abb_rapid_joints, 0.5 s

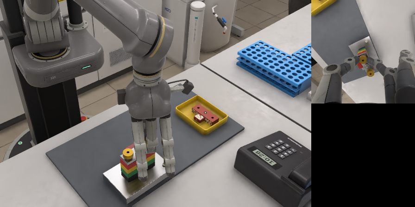R joints 14 35 27 68 -44 96 3, 698 27 130, 0 0 -100, 94 -35 0, 19, tips 0 -22 175, 30 109 169, 0 20 177, -30 107 171. Torso joints 594. Base. Camera 1232 -297 769, -64 41 -65, 53 85 2
MoveAbsJ [13.5,35.3,26.9,68.0,-44.5,95.8,3.0], vmax, fine, tool0;
g_MoveTo 18.7;
Set_thumb [0.0,-22.3,175.3];
Set_index [30.3,109.4,169.4];
Set_middle [0.0,19.7,177.2];
Set_ring [-30.3,106.7,170.7];
Set_torso [593.9];
Set_base [0.0,0.0,0.0];

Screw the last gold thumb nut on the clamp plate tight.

MoveAbsJ [10.6,34.5,21.6,68.0,-40.9,95.2,28.4], vmax, fine, tool0;
g_MoveTo 5.9;
Set_thumb [0.0,-21.1,174.4];
Set_index [30.3,108.9,170.0];
Set_middle [0.0,18.2,176.4];
Set_ring [-30.3,103.9,172.3];
